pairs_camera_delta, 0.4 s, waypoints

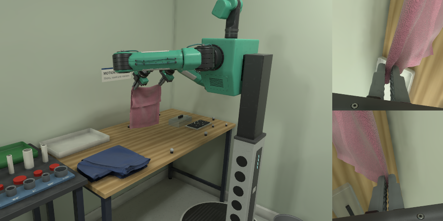R -43 -204 1921, -50 62 61, -56 -77 32, 4. L -216 -160 1730, -49 61 62, 56 77 -31, 9. Base. Camera 702, 3 -96 -27

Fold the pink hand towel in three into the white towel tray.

R: position x=-1 y=-2 z=-1 rotation rx=+0.4 ry=+0.1 rz=+0.2 grip=-2 | L: position x=-1 y=-2 z=+0 rotation rx=+0.1 ry=+0.0 rz=+0.2 grip=-4 | base forward=+0 left=+0 turn_left=+0.0
